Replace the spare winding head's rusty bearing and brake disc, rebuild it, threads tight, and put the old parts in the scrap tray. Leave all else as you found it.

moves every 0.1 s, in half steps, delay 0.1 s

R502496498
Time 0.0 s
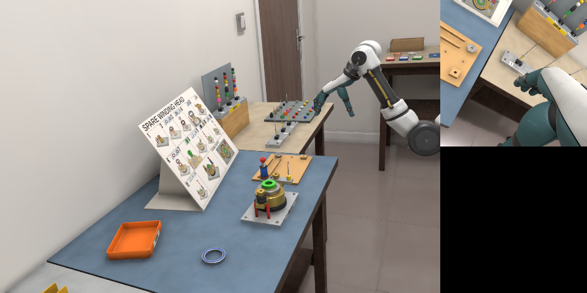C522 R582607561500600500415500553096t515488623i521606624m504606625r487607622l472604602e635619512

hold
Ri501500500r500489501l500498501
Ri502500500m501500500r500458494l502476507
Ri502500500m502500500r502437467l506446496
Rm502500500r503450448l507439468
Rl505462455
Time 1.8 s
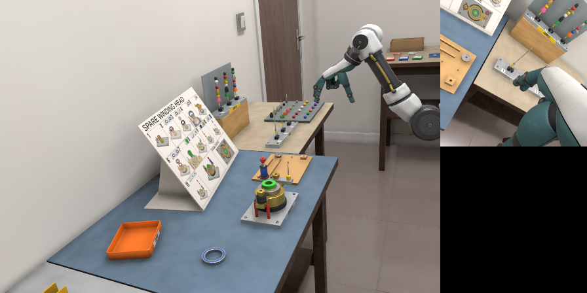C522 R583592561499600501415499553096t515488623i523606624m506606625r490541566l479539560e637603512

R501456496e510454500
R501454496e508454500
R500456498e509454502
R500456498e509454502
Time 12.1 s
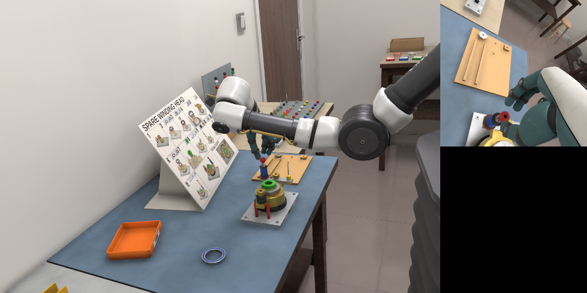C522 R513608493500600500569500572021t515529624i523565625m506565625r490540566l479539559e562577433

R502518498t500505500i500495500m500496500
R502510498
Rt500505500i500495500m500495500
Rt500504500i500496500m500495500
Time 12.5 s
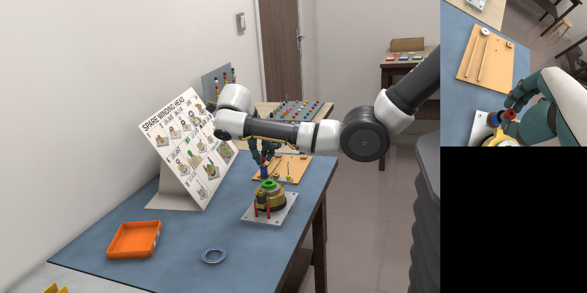C522 R513611493500600500569500572013t515533624i523560625m506561625r490540566l479539559e562577433

Rt500502500i500499500m500499500
Rt501510496i499496498m500497498r500500499l500500499
Rt502520492i498491496m500493496r500500497l501500497
Rt503524490i498489496m500490495
Rt502518493i499491497m500493497r500500497l501501497
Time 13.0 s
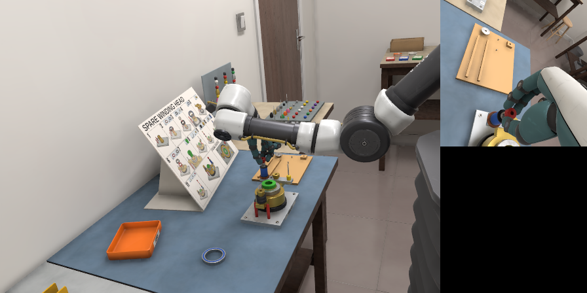C522 R513611493500600500569500572007t515536623i523558625m506558624r490540564l479539557e562577433

Rt502519492i499490496m499492496r500500497l501501498
Rt502520492l500500498
Rt502521492i498489496m499491496r500500497l500500498
R502496498500476500500t502522491l500500498
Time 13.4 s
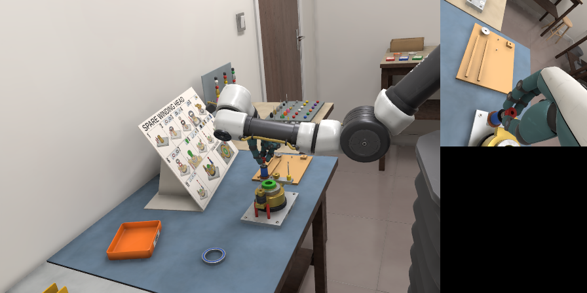C522 R513611493500600500569500572006t516537623i524557625m505557624r490540560l479540554e562577433

R502496498500434500500r500501497l500501498
R503496497500402502500i497488495l500501498
R504496499500390502500
R504496499500386500500i497489495r500501499l500501499
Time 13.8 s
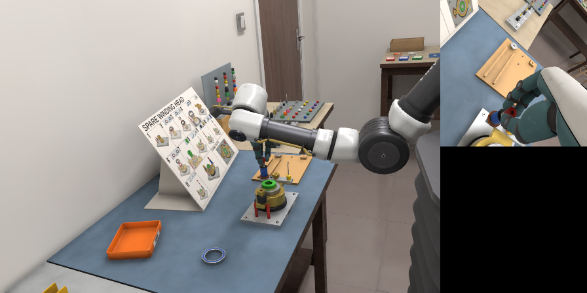C522 R513611493500600499517501599004t521538623i524557625m505556623r490541557l478541552e576586430

R504496499502386500500
R503496497500386502500
R502494498500388502500t493519491r499501499
R502494498500390502500t492519491i498486495m501496498
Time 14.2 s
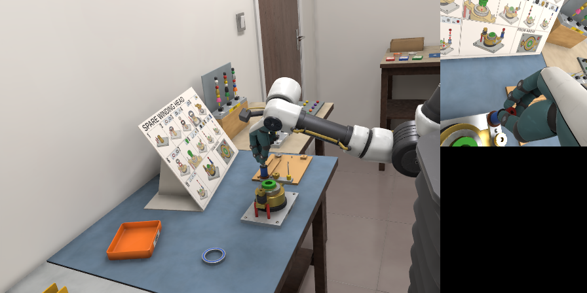C522 R513611493500600500441500581000t524541622i523560625m505552622r490542557l478541551e595590439

R500494498500390502500
R500494498498390500500t489515493i497485494m501499499r500501499
R500494498498392500500
R500494498498394500500t488513495i497486495
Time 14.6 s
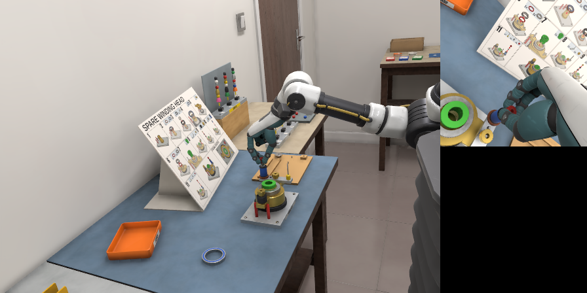C522 R514611494501600501401500516000t525542622i524560625m505553622r490543556l478541551e607582457

R499494496498396500500i498487495
R499494496498396500500t487513494i498486495m501498499
R499494496498396500500t488513494i498488496
R500494498498396500500t496515494i497491497
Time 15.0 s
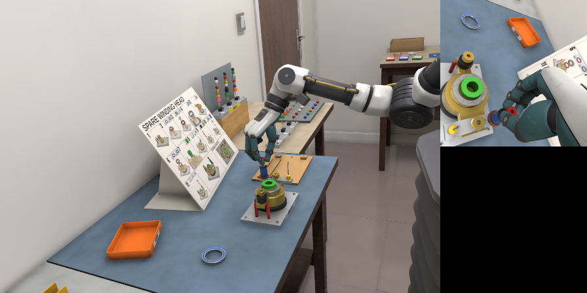C522 R513611494500600500416501446005t517538623i525557625m506558624r490543556l478541551e598573466

R498496498500396500500t502517493m500492497
R498496498500398500500t506518493i498494498m499491496
R499494496500430500500
R501494494500468500500i498490496
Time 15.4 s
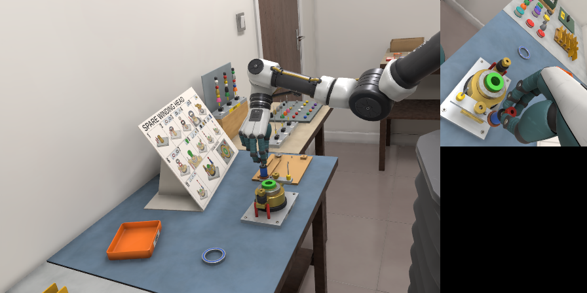C522 R513611494500600500467499406004t520538623i524559625m505556623r490543556l478541551e575565465

hold
Rt499517493m501496498
hold
hold
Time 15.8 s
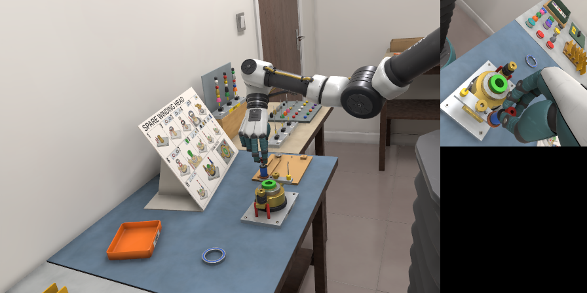C522 R513611494500600500470500405004t521538623i525558625m506556623r490543556l478541551e575564465

R501496496500500500500
Rt500512495i498493497m500496498
R503496497500498500500t500504499i499498500m500499500
Rt500499500i500501500m500501500
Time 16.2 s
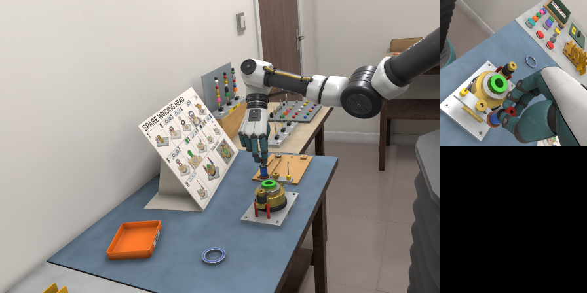C522 R513611494500600499471499404005t521538623i525559625m506556623r490543556l478541551e574564465

Rt500497500i500503500m500504500
R501496496502512500500t499496500i500505500m500506500
R502498498502548500500i500504500
R504498499502584500500m500501500
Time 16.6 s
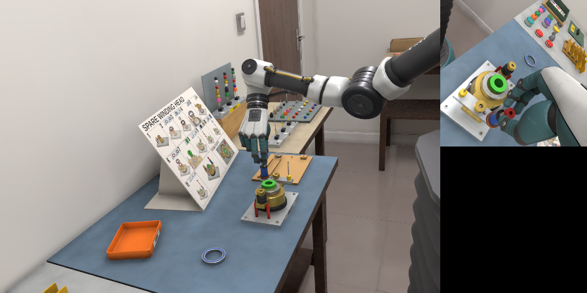C522 R513611494500600500458500409015t521533624i525564626m506561623r490543556l478541551e579567465

R506496499500600500500t500499500r500500501
R505496495498604500500t497498500m500501501r500499502l500499504
R501496494498604502500t496497501i499501500m500503502r500498506l500499503
R499496494500604502500r500499504l501497504
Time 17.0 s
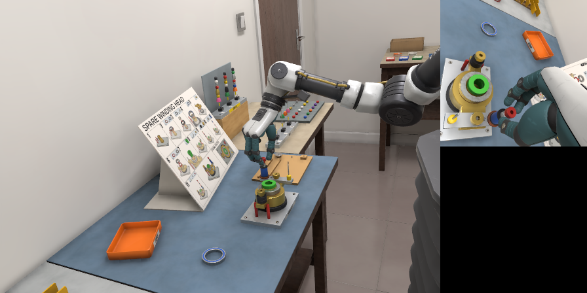C522 R513611494501600500408500460017t518531624i525564625m506562624r490542559l478541554e601575466

R499496494500604502500l501498503
R499498494500604500500t498499500m501501500r500500502l501499503
R499498496500606500500
R500498498502608500500r500500502l500500502
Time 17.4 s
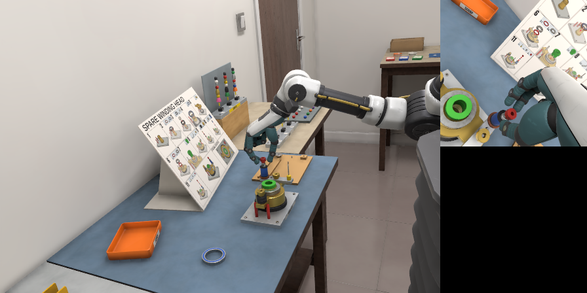C522 R513611493500600499405500532021t516529625i524565625m506564625r490541562l479539557e606584454

R500498498502610498500m500501500r500500502
R499498496502610498500r500500502l500500502
R499498496502612498500
R497498497502612498500t500503500i500497500m500498500r500499502
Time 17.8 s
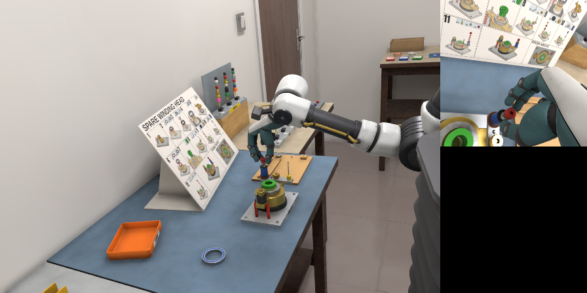C522 R513611493499600499456500590021t515529624i524565625m506565625r490541565l478539559e591591436

R497498497500612498500t500505500i500495500m500495500
R497498497499610496500t500505500i500495500
R500496498499610496500t500505500i500495500m500495500
R500496498499608496500t500503499i500498499m500499499
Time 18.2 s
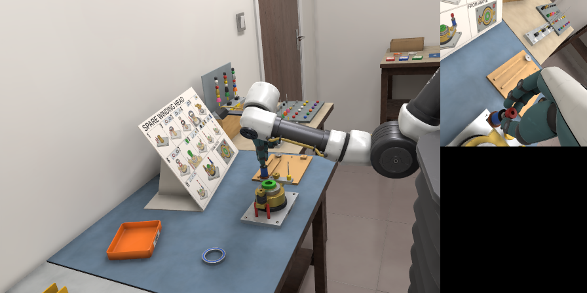C522 R513611493499600499532501595011t515534625i524560626m507561626r490540566l478539560e572584431

R501496496502578498500t500507497i499497498m500497498r500500498l501501498
R501494496t501512495i499495498m499494497r500500497
R503494495500476500500t502512496m499493497l501500497
R503494497498428500500t501507498i499497499m500495498r500500497l501500497
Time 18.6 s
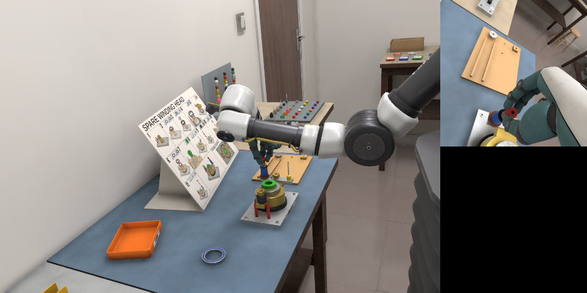C522 R512611493500600500556500583007t515537623i524558625m506560625r490540563l479539557e566580431

R505494497500400500500i499496499r500500497
R503494497502390500500r500500497l500500498
R502496498502388502500t500509497i499495498r500500497l500500498
R502496500500390502500t500511497i499494498m499495498l500500498
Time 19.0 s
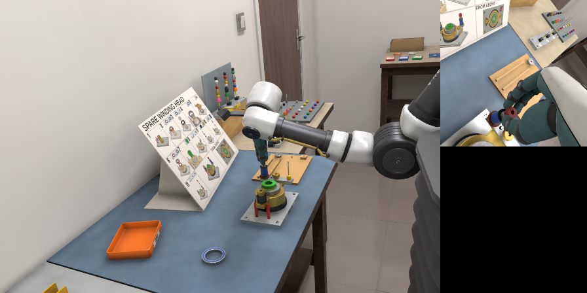C522 R513611493500600500487500599008t516536623i524558625m506560624r490540560l479539554e583589431

R502494500500388502500t500512496m499494498r500501497l500501498
R502494500500390500500l500501498
R502494500500390500500t500513496i499494498
R500494500498390502500i499493498r500501499l500501499
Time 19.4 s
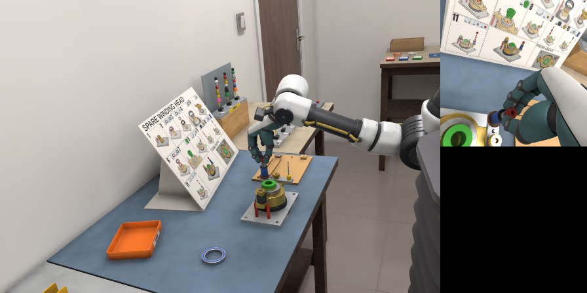C522 R513611493501600500420501560007t516537624i524558625m506559625r490541557l479540552e601588446

R500494500498392502500
R500494500498392502500
R500496500498396500500m500494498r499501499l500501499
R498496500498398500500
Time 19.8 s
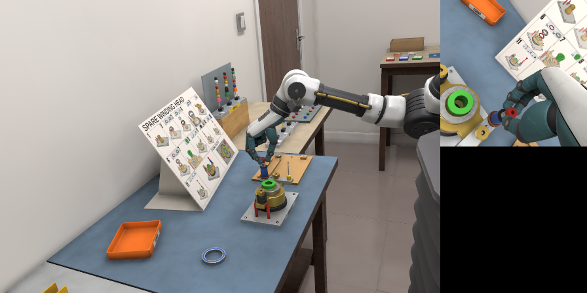C522 R514611494501600500401501489006t516537624i524558625m506559625r490542557l478541551e606578462

R498494498498396500500
R498494498498394502500
R498496500498394500500t499513495r500501500
R498496498498394500500
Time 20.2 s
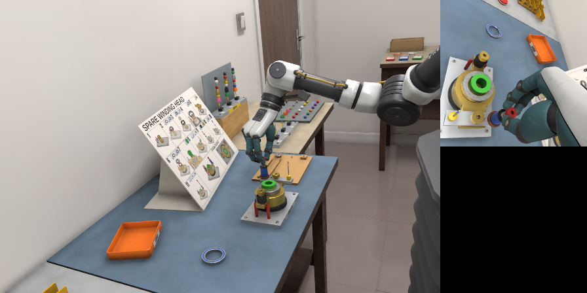C522 R513611494500600501433501425006t516537624i524558625m506558625r490543556l478542551e590571466

R499494496498408500500t499511496i498494498m500495498
R499494496498448500500
R501494496500482498500t499512495m500494497
Rt499511496m500495498
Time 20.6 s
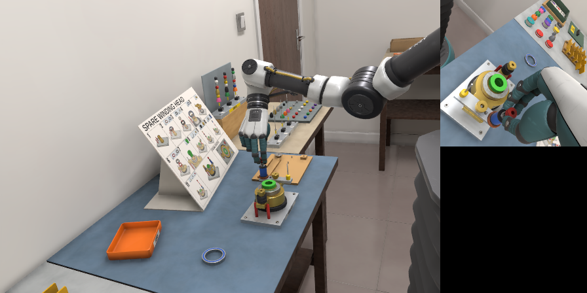C522 R513611494499600500470500405007t515537624i523558625m506559625r490543556l478542551e575564465

Rt499508497i499496498m501497498
hold
Ri500497499m500496498
R501494496
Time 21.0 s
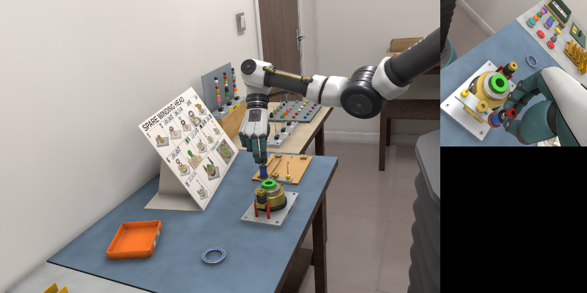C522 R513611494500600500470500405008t514536624i523557625m506559625r490543556l478542551e574564464

R503494493
hold
Rt501510497m500495498
Rt502512497i499496499
R501494496t502513496i499495498m500494497
Rt502512496i499496498
Rt500505498i500498499m500498499
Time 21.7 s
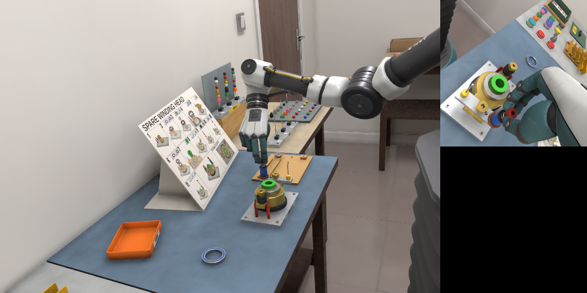C522 R513611494500600500470500405007t514536624i524557624m506559625r490543556l478542551e575565464

R501494496500498500500t500499500i500501500m500501500
Rt500497500i500503500m500503500
R503494495500504500500t500496500i500505500m500505500
R503496497500536500500
R504498499500574500500m500502500
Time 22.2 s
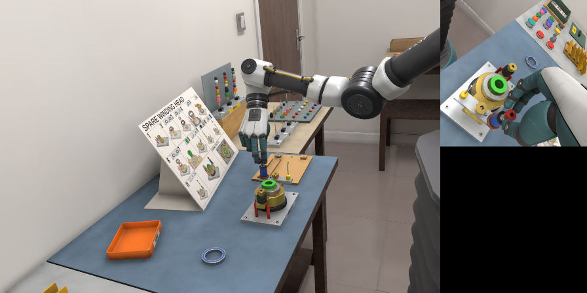C522 R513611493500600500462500408016t514531624i524561624m506564625r490543556l478542551e578566465

R506498499500596500500i500502500
R505496497500604502500t501499500i500502500r500500503l500499501
R501496496500606502500i500502501m500501501r500497506l501498505
R499496494500606502500t501498501i500502501r500499504l500498504
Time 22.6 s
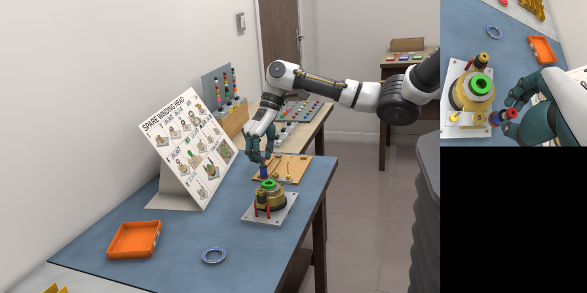C522 R514611494501600500411501455019t514530624i524563625m506564625r490542559l478541552e601574466

R499496494500604500500t500499500
R499498494500606500500t500499500r500500502l501498503
R499498496500606500500r500500503
R500498498502608500500r500500502l501499503
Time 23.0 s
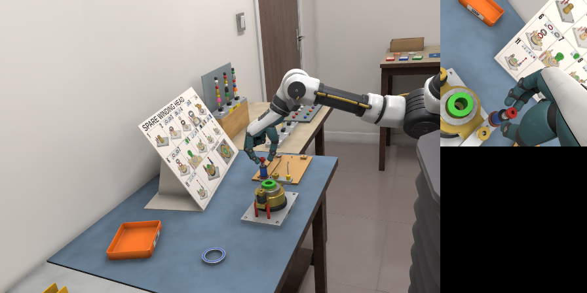C522 R513611493500600499404500527021t515529624i524565625m506565626r490541563l479538557e607583456

R498496498502610500500r500500502
R497498497502610500500
R499498496502612498500l500501501
R499498496502610498500r500499501
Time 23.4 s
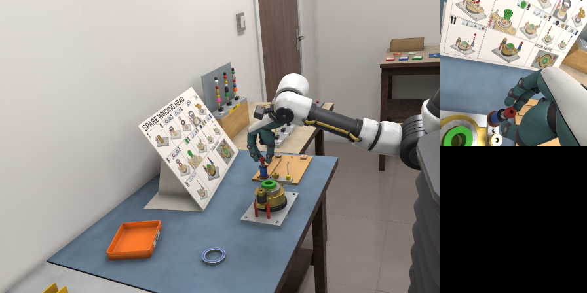C522 R513610493499600499451500587021t515529624i524565625m506565626r490541564l479538558e592590437

R498498498502610498500t500505500i500495500m500494500r500499502l500501501
R498498498499610496500
R497498497499610496500i500495500m500494499
R499496496500610498500i500498500m500499499
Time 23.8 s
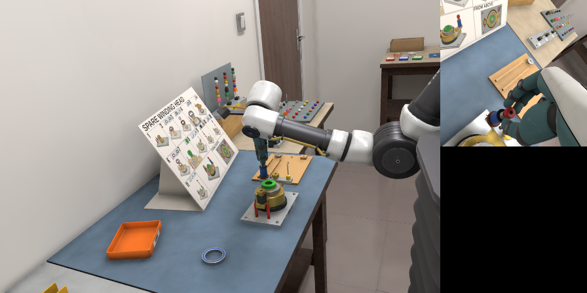C522 R513611493499600499526501596012t515533624i524560626m506560626r490540566l478539559e573585430

R499496496502590498500t501503499i499498499m500498499r500500499
R502494498502550498500t501508497i499496498m500495498r500500497l501500498
R503496497500494500500t502513496i499493498m500492497
R503496495500440500500t501507498i499496499m500495498r500500497l501500497
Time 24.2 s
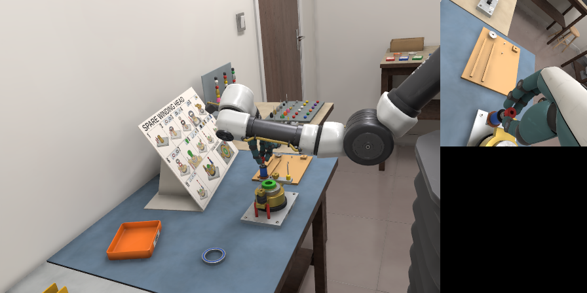C522 R512611493500600500559500581008t515536623i524559625m506558625r490540564l479539558e565580432

R503494495500406500500t500506498r500500497
R503496497500392500500i499496498r500500497l501500498
R503496497500390500500t499507498i499494498r500500497l500500498
R503496497500388502500t499509497i499493498m500495498r500500497l500500498
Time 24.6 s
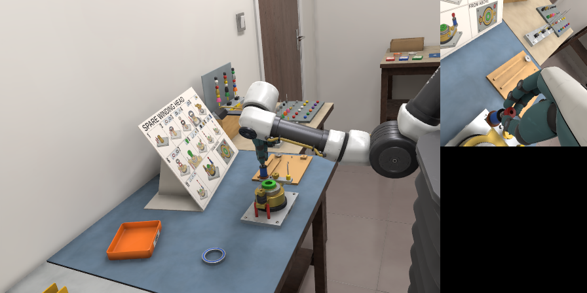C522 R513611493500600499492501600008t517536623i524559625m506558625r490540561l479539555e581589431

R502496498500390502500t499511496l500500498
R502494498500390502500r500501497l500501498
R502494498500390502500m499494497l500501498
R502496498500390502500
